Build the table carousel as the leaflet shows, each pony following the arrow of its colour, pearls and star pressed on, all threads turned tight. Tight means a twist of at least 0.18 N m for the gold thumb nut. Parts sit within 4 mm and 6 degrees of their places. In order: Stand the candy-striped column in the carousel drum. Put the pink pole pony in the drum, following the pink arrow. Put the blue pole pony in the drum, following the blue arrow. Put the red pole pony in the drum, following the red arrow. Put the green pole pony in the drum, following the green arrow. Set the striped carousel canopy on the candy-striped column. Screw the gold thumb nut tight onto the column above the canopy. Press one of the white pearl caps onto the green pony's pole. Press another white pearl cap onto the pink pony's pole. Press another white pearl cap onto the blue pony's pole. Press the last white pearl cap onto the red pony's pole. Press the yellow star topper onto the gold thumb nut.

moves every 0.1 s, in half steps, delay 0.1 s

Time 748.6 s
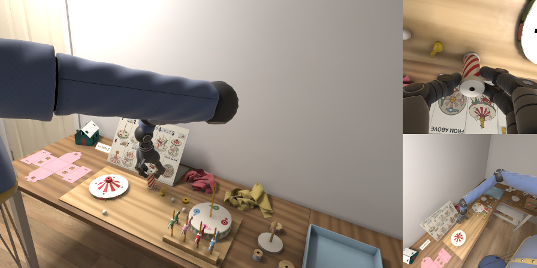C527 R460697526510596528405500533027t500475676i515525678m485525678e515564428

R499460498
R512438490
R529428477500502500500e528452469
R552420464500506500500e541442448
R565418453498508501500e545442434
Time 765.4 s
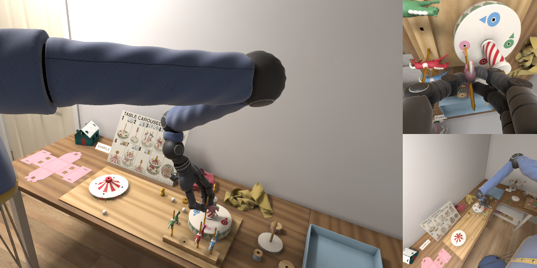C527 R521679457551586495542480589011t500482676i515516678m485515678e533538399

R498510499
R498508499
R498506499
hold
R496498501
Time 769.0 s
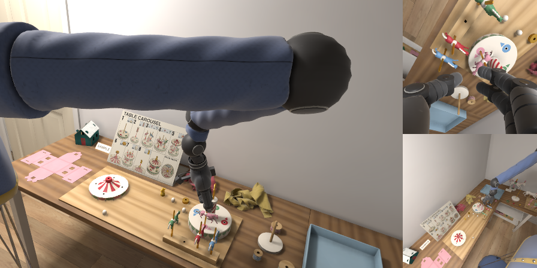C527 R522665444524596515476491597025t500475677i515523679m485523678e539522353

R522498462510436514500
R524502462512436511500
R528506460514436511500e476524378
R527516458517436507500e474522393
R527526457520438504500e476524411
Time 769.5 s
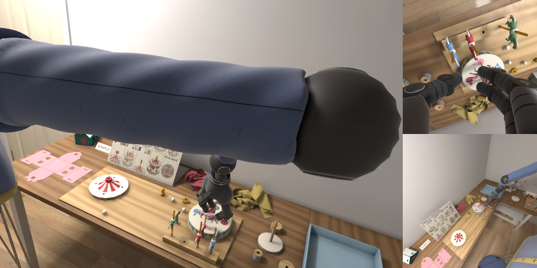C527 R528666435501595531428479567025t500475677i515523679m485523678e535526318

R518546463516456504500
R509562474509478502500
R501566489
R499552496e504538507
R497526497e502530499
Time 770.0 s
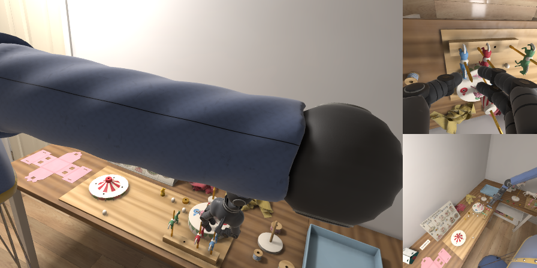C527 R532681429489592538414472543025t500475677i515523679m485523678e533535309

Re498514494
hold
hold
R494518502
R494536502499500498500
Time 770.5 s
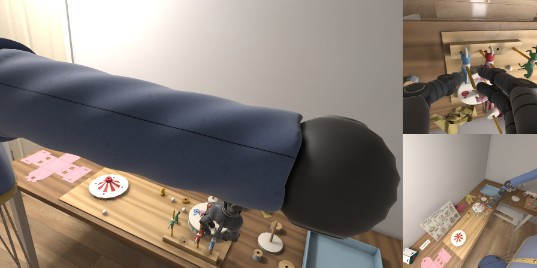C527 R532683428490592538414473543025t500475677i515523679m485523678e533536308

R494542500e498548501
R495536497e493552485
R496534493e495544489
R497524497e498530501
R498510501
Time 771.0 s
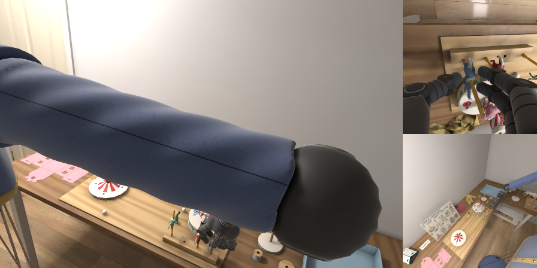C527 R531693428490592538414473543025t500475677i515523679m485523678e533545309

hold
hold
Rt500504500i500494500m500495500
Rt500505500m500494500
Rt500505500i500494500
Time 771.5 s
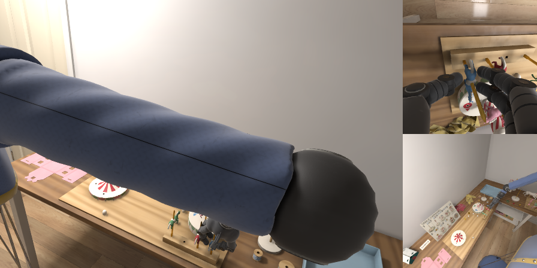C527 R531694428490592538414473543018t500478677i515519679m485519678e532547309

Rt500505500i500493500m500494500
Rt500501500i500494500m500499500
Rt500502499i500498499m500498499
Rt500506498i500497498m500496498
Rt500508497i500496498m500495498
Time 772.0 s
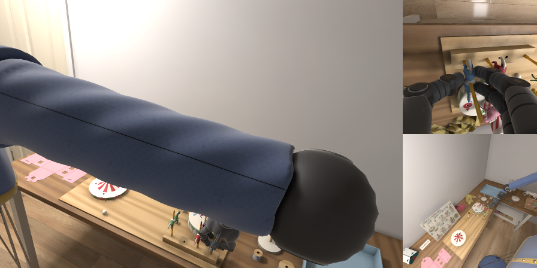C527 R531694428490592538414473543014t500479677i515515679m485517679e532547309

Ri500496498
Ri500495498m500494498
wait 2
R498478501
R499456502
R499442502
R497434503
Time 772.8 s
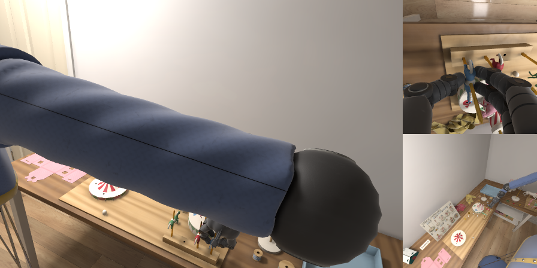C527 R531690428491592538414473543013t500481677i515515678m485517678e532545307

R498414509
R502394512e493466477
R506382519e495462483
R509372529e498464488
R511372538e501466504
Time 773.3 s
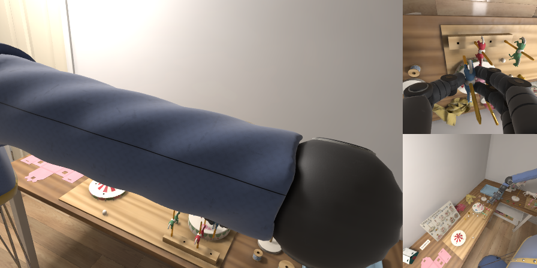C527 R532667430491592538414473543013t500481677i515515678m485517678e530538301

R514374548e507464517
R516382560e513466536
R517390572e518464553
R518398587e522462573
R512408597499494498500e523460585
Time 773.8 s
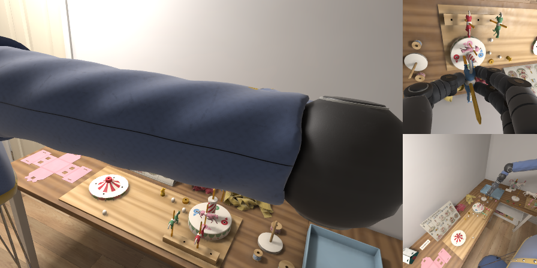C527 R536636444491592538414473543013t500481677i515515678m485517678e532528306

R501428600494468487500e526452613
R488446600488438474500e523438641
R475468591484420469500e516440652
R465490573483414470500e507450642
R458510554483412472500e499458630
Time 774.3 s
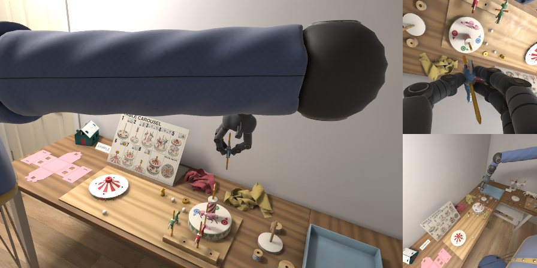C527 R536619468492596528401489508013t500481677i515515678m485517678e537514338

R455524538482410476500e494466625
R456536528482408480500e489472618
R458544521479408485500e485478617
R463550515478408490500e482488614
R466552512477408494500e478492613
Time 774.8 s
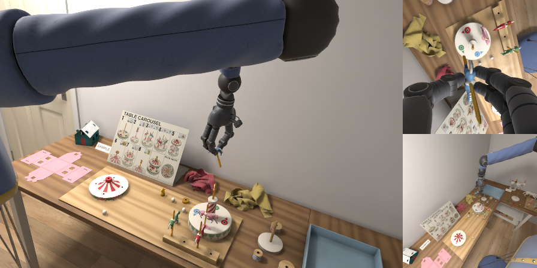C527 R526627478497600506426502432013t500481677i515515678m485517678e535504371

R471556509476408497500e473494612
R475556507477408501500e470500609
R478558504476408505500e466508610
R480560504474410510500e461514614
R482564503473412514500e457520613
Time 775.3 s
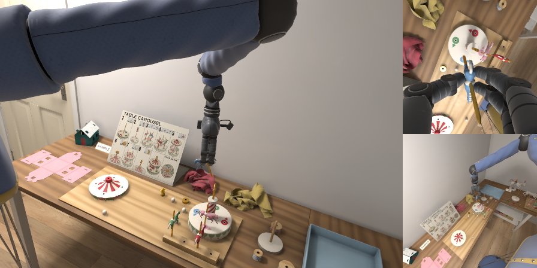C527 R519645480503598482510482402013t500481677i515515678m485517678e526503406

R484568503474410516500
R486574502473412521500
R488582502471416523500
R490586503477436520500e462582582
R492586500484456515500e475594557
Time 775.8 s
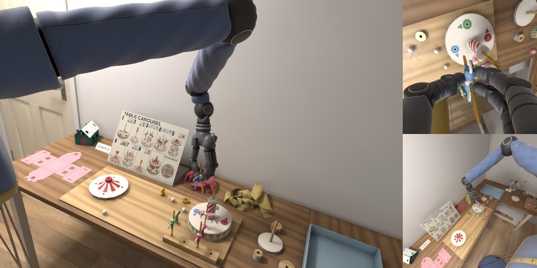C527 R516663481507593463574471440013t500481677i515515678m485517678e515511430

R495568497494478508500e488574531
R495544497e500556508
R495522497501498498500e507546496
R497512497e508534493
Re503522497
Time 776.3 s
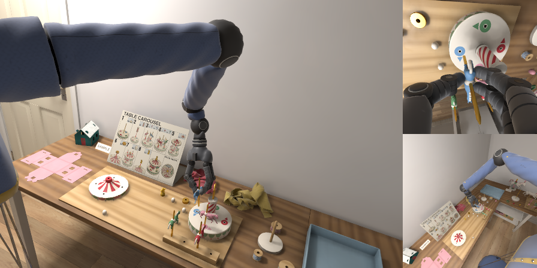C527 R516679480509590458587473459013t500481677i515515678m485517678e513527436

hold
hold
hold
R490510501
R485522500
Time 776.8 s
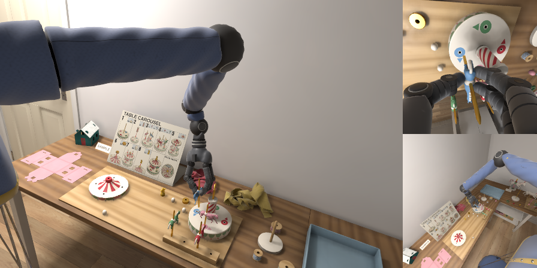C527 R516680481509590458587472459013t500481677i515515678m485517678e514530435

R487524500
R494516500
R496510499
R496508499
R498508499
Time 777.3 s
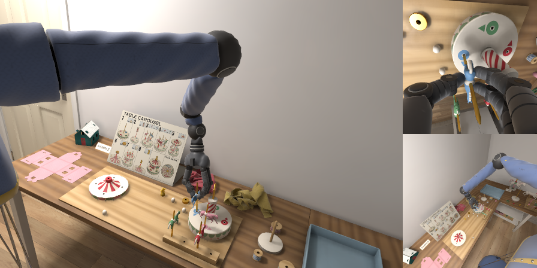C527 R514686481509590458587472459013t500481677i515515678m485517678e513533437

R498508499
hold
hold
hold
R501504498
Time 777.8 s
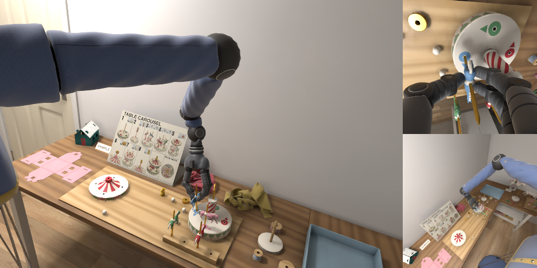C527 R514688481509590458587472459013t500481677i515515678m485517678e513535437

R505514496
R505520496
R503520497
R499518498500500500500
R498516499t500505498i500497499m500496499
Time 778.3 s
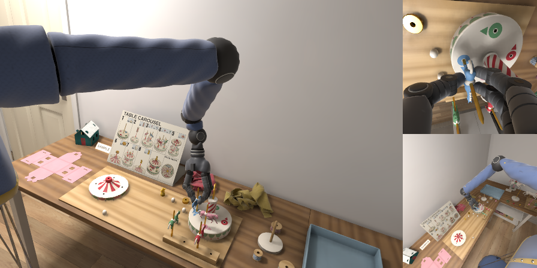C527 R515692480509590458587472459013t500481677i515515678m485517678e512539437

R496510499t500502500i500499500m500499500
Rt500499500i500501500m500501500
R494502500t500497501i500502500m500501500
R492500502t500496500i500503500m500502500
Ri500503500m500503500
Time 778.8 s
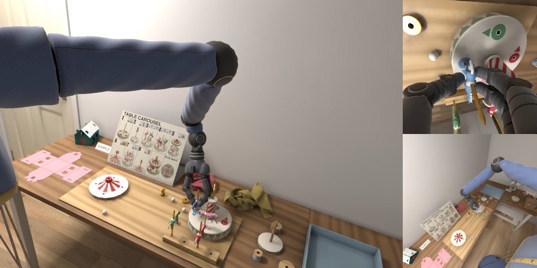C527 R515694480509590458587472459017t500479677i515517679m485520679e512540438

Rm500502499
hold
hold
R498480509
R502462520m500499500
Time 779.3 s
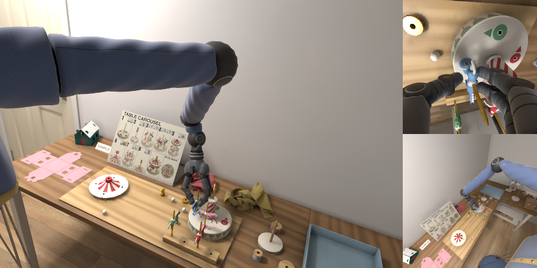C527 R514694481509590458587472459022t500477677i515520679m485523678e512540438

R502446527
R499440525i500502499
R501422525500502500500
R501408525503508497500t500499500i500503500m500501500
R503404516511534488500i500502500
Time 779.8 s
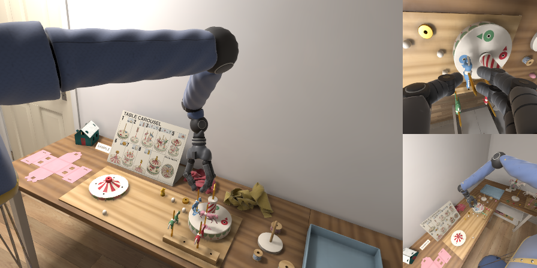C527 R516678487509591459586473458023t500477677i515521678m485522678e511531439

R503408503521564479500e543450433
R504420486526580475500
R503434474529584477500
R503454461526586482500
R503464453525586486500
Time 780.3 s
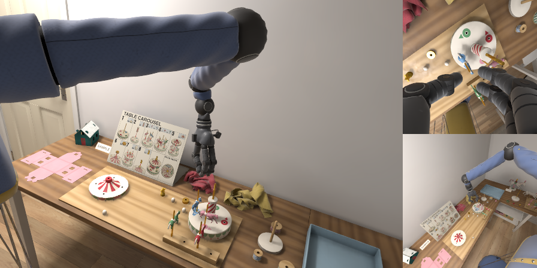C527 R517657484505597476532476408025t500476677i515523678m485523678e526518412

R500480446524588489500e553514369
R499490442525588493500e545522370
R500498444524588497500e540532363
R500504444523590499500e533538365
R500510444520590504500e525542367
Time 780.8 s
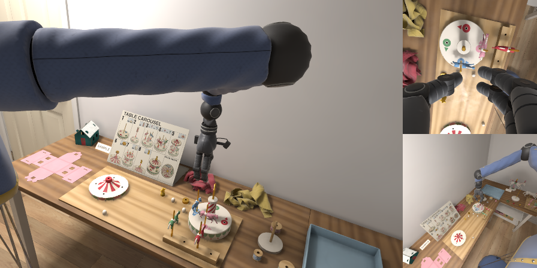C527 R518654472500600495460496408025t500476677i515523678m485523678e536521383

R500512444519588509500e518546365
R500514446520588511500e510546366
R500518444519590513500e504544365
R497520442518588520500
R499522442517588522500
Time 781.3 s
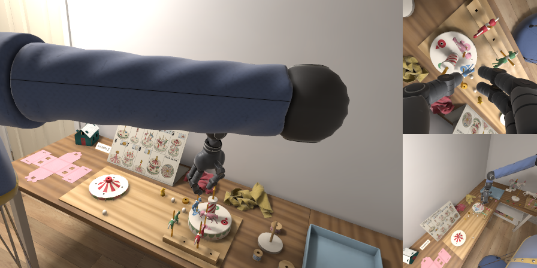C527 R519659458495599515406500466025t500476677i515523678m485523678e540532349

R500528437516586526500
R499532435517582528500e473538368
R500542429514572527500
R499550427511556522500
R497556442506532513500
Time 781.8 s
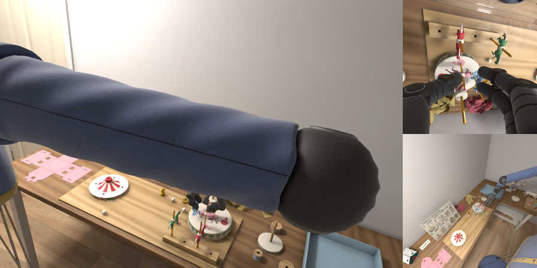C527 R519668441490593534409477536025t500476677i515523678m485523678e535542315

R496558466
R495556485
R496546495
R498524499
hold
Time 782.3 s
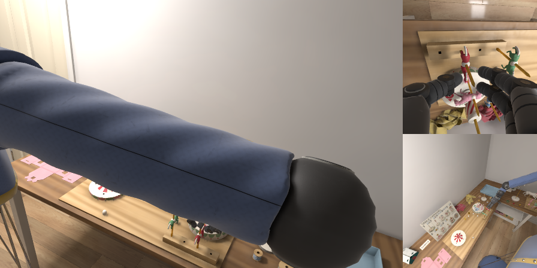C527 R519682434490592537414473543025t500476677i515523678m485523678e532548308

hold
hold
R496516499e503504510
R493536498e503510511
R494540500502500499500e502518512
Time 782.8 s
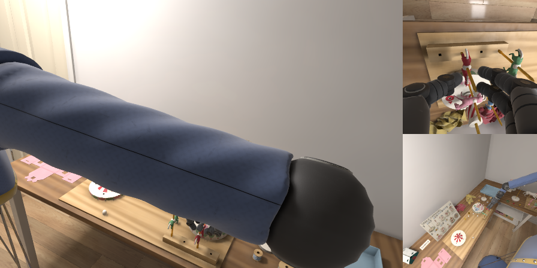C527 R519686434490592537414473543025t500476677i515523678m485523678e532550309

R495536497e501516510
R495532497
R495524497
R495512497
R498502499
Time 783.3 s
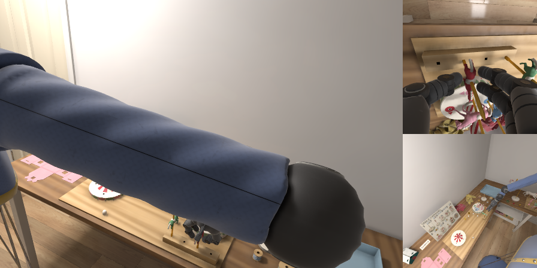C527 R518694434490592537414473543025t500476677i515523678m485523678e532552311

hold
Rt500505500i500495500m500494500
hold
Rt500505500i500495500m500494500
Rt500505500i500495500m500494500
Rt500501500i500495500m500499500
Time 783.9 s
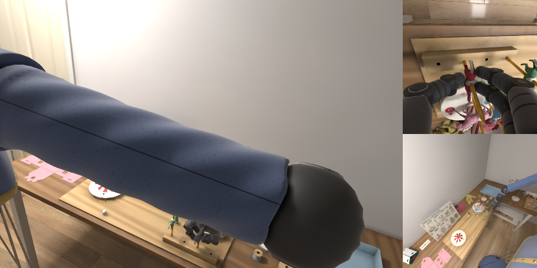C527 R518694434490592537414473543016t500480677i515518678m485519679e532553311

Rt500500499i500498500m500500499
Rt500505498i500498499m500495498
Rt500509497i500497498m500493498
Rm500493498
Ri500496498
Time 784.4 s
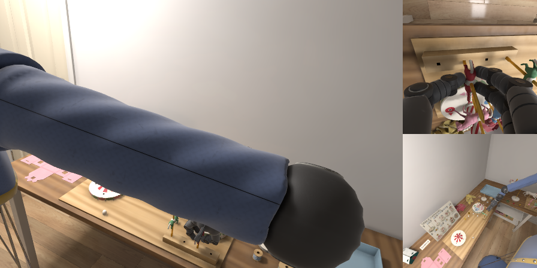C527 R518694434490592537414473543013t500481677i515517678m485518679e532553311

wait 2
R496478501
R499458502
R499444502
R497436505
R503416510
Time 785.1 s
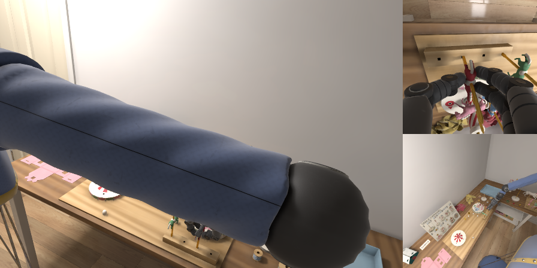C527 R518688434490592538414473543013t500481677i515516678m485518679e532550309

R508400514e497466482
R520386525500500500500e500460492
R529382533e502462499
R544384543502500499500e505466509
R553392553e512468526
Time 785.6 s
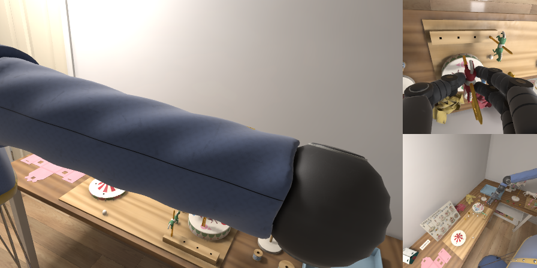C527 R524659440490592538414473543013t500481677i515516678m485518679e531539306

R565406564502498499500e516472541
R572414572e517476556
R575432576e521476565
R570450575502500499500e517482570
R552482564
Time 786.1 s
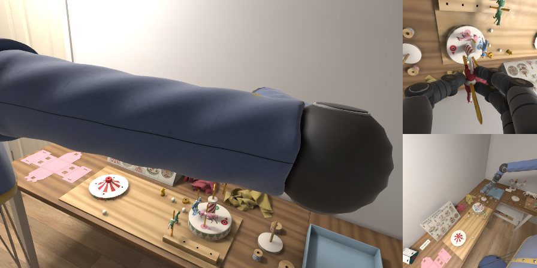C527 R542637457490591539413472541013t500481677i515516678m485518679e536532320

R528516546501500498500
R502562520503500497500
R484598503
R479620492503500497500e500546508
R481624491
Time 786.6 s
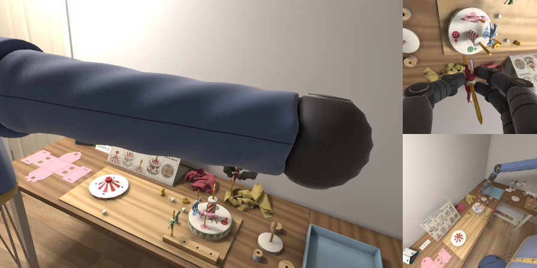C527 R547651466490591541413472541013t500481677i515516678m485518679e538539328

R485618492
R488606493
R492574494
R494548495e500524513
R495522497e500510508
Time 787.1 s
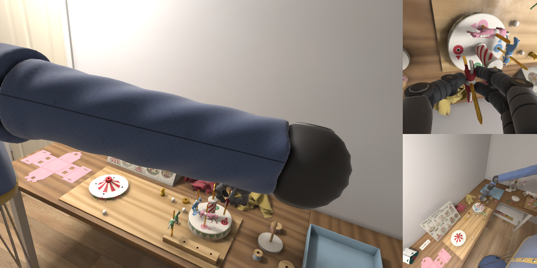C527 R545677465490591541413472540013t500481677i515516678m485518679e538549332

R496508499e500508508
R496502499e500504500
hold
hold
hold
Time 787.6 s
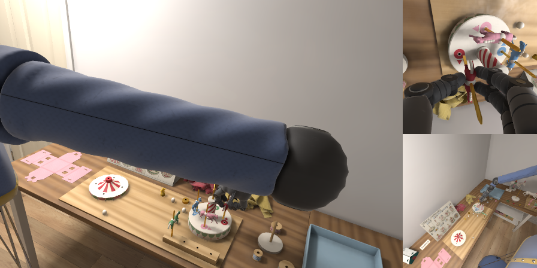C527 R544681464491590542413472540013t500481677i515516678m485518679e538550333

R505510503
R511520503500498500500
R509520503
R502514501
R498510499
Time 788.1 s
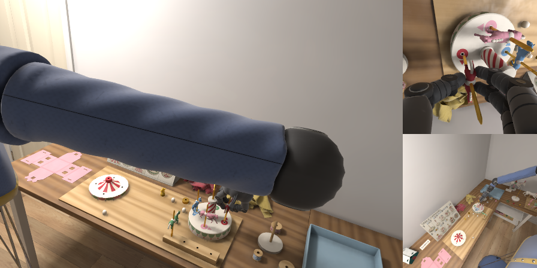C527 R547684465490590542412472539013t500481677i515516678m485518679e538552335

R497508497
R498506499
R498510499
hold
hold
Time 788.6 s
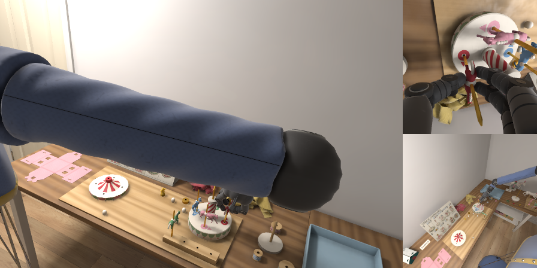C527 R547687465490590542412472540012t500482676i515517678m485518679e538553335

hold
hold
R494490500
R494482500
R496478501t500504499
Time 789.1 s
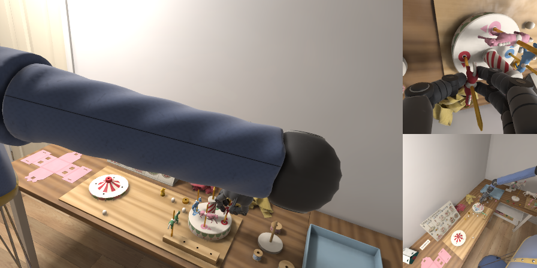C527 R547687465490590542412472540011t500483676i515516677m485518679e538553335

R498480501t500503499i500498500m500494498
R498486501
hold
R498496499
hold
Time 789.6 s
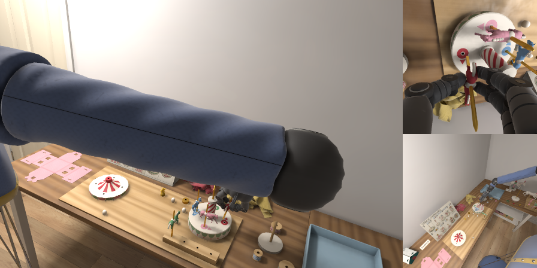C527 R547683465490590542412472540012t500482677i515516678m485517678e538552334

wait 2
R503504495
R510510491
R508512493
R501508498
R496506501
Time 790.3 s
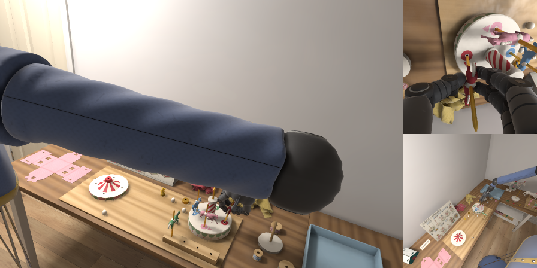C527 R548686464490590542413472540012t500482677i515516678m485517678e538553334

R496506501
R496506501
R498504499e500500506
hold
hold
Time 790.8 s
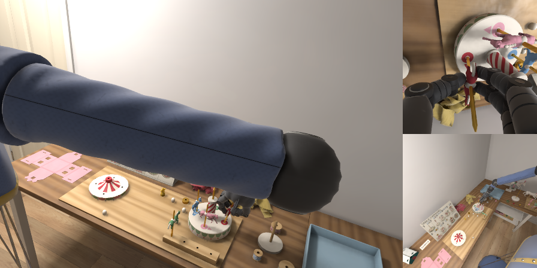C527 R548688464490590542412472540012t500482677i515515678m485517678e538553335

hold
hold
R490506503
R483514507
R483520507
R487520504t500502500m500498500
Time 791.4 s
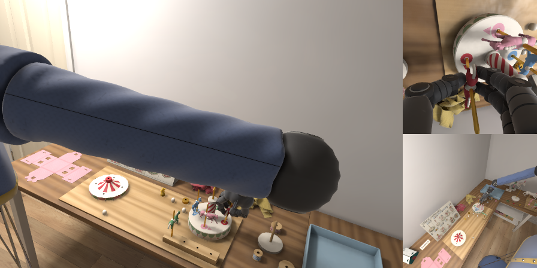C527 R547690464490590542412472540009t500483676i515514678m485515678e538554336

R490520503t500501500
R494518502
R498510499t500499500i500502500m500501500
Rt500495500i500505500m500505500
R499496498t500492501i500507501m500508501
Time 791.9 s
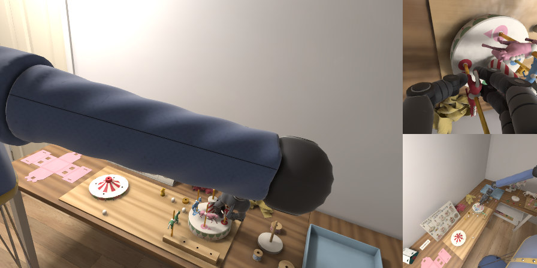C527 R546695465490590542412472540006t500485676i515514678m485514678e538557338

R501496498
Rm500504500
hold
Ri500501500
hold
